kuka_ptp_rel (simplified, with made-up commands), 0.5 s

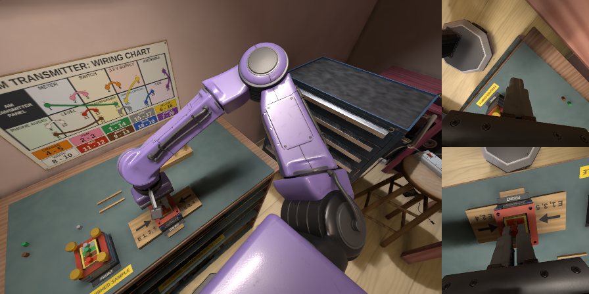R joints 123 27 53 118 -50 -71 101, 405 -78 131, 0 0 -100, 10 99 0, 11. L joints 116 90 73 131 -44 -119 16, 370 340 202, 0 0 -100, 91 41 0, 0. Torso joints 763. Base. Head -43 48. Camera 108 -54 663, 49 -46 -74, -68 -73 0

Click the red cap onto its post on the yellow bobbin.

R: PTP_REL {A1 -0.47, A2 -0.49, A3 -0.61, A4 -0.20, A5 -0.88, A6 1.01, A7 -0.09}
R: GRIP(0.0)
